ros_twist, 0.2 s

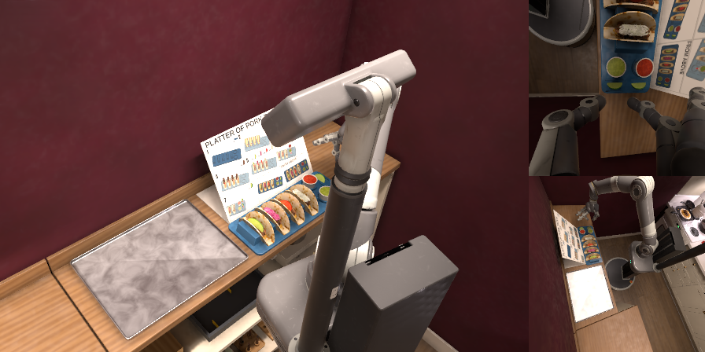R 513 -380 1045, 11 11 -99, 97 22 13, 36, tips 0 -31 176, 30 119 162, 0 28 178, -30 121 160. Base. Camera -422 524 2083, 63 -39 -67, -48 -87 5

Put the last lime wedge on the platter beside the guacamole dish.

twist: {linear: {x: -0.106, y: -0.025, z: 0.079}, angular: {x: -0.34, y: 0.29, z: -0.04}}
gripper: {position: 0.036}
thumb: {thumb_x: 0.000, thumb_y: 0.000, thumb_z: 0.000}
index: {index_x: 0.000, index_y: 0.005, index_z: -0.005}
middle: {middle_x: 0.000, middle_y: 0.000, middle_z: 0.000}
ring: {ring_x: 0.000, ring_y: 0.007, ring_z: -0.007}
cmd_vel: {linear: {x: 0.000, y: 0.000}, angular: {z: 0.00}}
